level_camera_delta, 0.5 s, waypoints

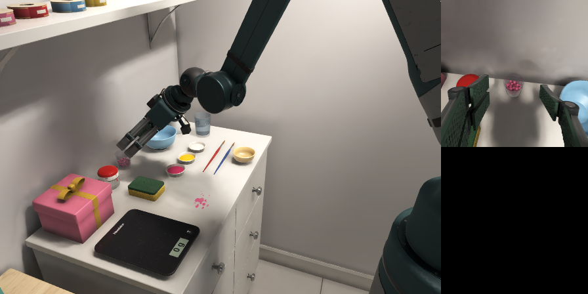R -277 529 982, -68 71 19, 27 0 96, 96. Camera 1441, 0 49 87, 100 0 0

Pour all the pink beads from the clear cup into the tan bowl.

R470530507500500500490
